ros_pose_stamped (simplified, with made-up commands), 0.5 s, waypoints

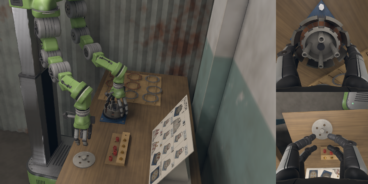R 404 -572 122, 0 0 -100, -8 100 0, 31, tips 18 -24 147, 18 23 146, -18 23 146, -18 -23 146. L 460 -162 41, -2 1 -100, -77 64 3, 126, tips 18 73 148, 18 -73 146, -18 -71 147, -18 71 147. Base. Camera 762 -1493 975, -12 85 -51, 98 18 8
right_pose: {position: {x: 0.4041, y: -0.5715, z: 0.1219}, orientation: {x: -0.039, y: 0.999, z: 0.000, w: 0.002}}
right_gripper: {position: 0.0307}
right_thumb: {thumb_x: 0.0184, thumb_y: -0.0236, thumb_z: 0.1468}
right_index: {index_x: 0.0184, index_y: 0.0231, index_z: 0.1464}
right_middle: {middle_x: -0.0184, middle_y: 0.0230, middle_z: 0.1465}
right_ring: {ring_x: -0.0184, ring_y: -0.0231, ring_z: 0.1462}
left_pose: {position: {x: 0.4596, y: -0.1619, z: 0.0409}, orientation: {x: 0.424, y: -0.906, z: -0.011, w: 0.007}}
left_gripper: {position: 0.1261}
left_thumb: {thumb_x: 0.0182, thumb_y: 0.0727, thumb_z: 0.1479}
left_index: {index_x: 0.0184, index_y: -0.0727, index_z: 0.1465}
left_middle: {middle_x: -0.0184, middle_y: -0.0713, middle_z: 0.1466}
left_ring: {ring_x: -0.0184, ring_y: 0.0713, ring_z: 0.1466}
base: {forward: 0.0000, left: 0.0000, turn_left: 0.000}

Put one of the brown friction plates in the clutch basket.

right_pose: {position: {x: 0.4040, y: -0.5714, z: 0.1219}, orientation: {x: -0.039, y: 0.999, z: 0.000, w: 0.002}}
right_gripper: {position: 0.0308}
right_index: {index_x: 0.0184, index_y: 0.0232, index_z: 0.1469}
right_middle: {middle_x: -0.0184, middle_y: 0.0235, middle_z: 0.1471}
right_ring: {ring_x: -0.0184, ring_y: -0.0234, ring_z: 0.1463}
left_pose: {position: {x: 0.4592, y: -0.1607, z: 0.0657}, orientation: {x: 0.424, y: -0.906, z: -0.011, w: 0.007}}
left_thumb: {thumb_x: 0.0181, thumb_y: 0.0693, thumb_z: 0.1464}
left_index: {index_x: 0.0184, index_y: -0.0738, index_z: 0.1466}
left_middle: {middle_x: -0.0184, middle_y: -0.0663, middle_z: 0.1466}
left_ring: {ring_x: -0.0184, ring_y: 0.0663, ring_z: 0.1466}
base: {forward: -0.0001, left: 0.0001, turn_left: 0.000}
